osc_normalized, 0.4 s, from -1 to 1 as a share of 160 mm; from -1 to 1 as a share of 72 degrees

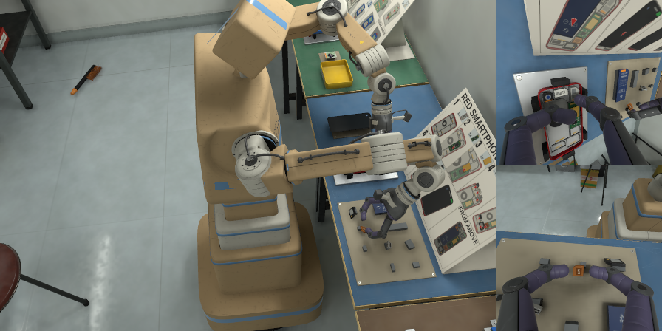R 316 -297 30, -65 -4 -76, -4 100 -2, 27, tips 0 -22 130, 0 21 131. L 425 -83 56, 0 -47 -88, 0 -88 47, 0, tips 0 0 146, 0 -11 109. Base. Camera 24 -1007 1201, -1 64 -77, 99 -9 -9

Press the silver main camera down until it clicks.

[-0.002, 0.002, -0.031, 0.010, 0.001, -0.007, 0.69, 0.000, 0.022, -0.004, 0.000, -0.019, -0.003, 0.002, 0.008, -0.065, 0.000, 0.000, 0.000, 1.00, 0.000, 0.000, 0.000, 0.000, 0.000, 0.000, 0.000, 0.000, 0.000]
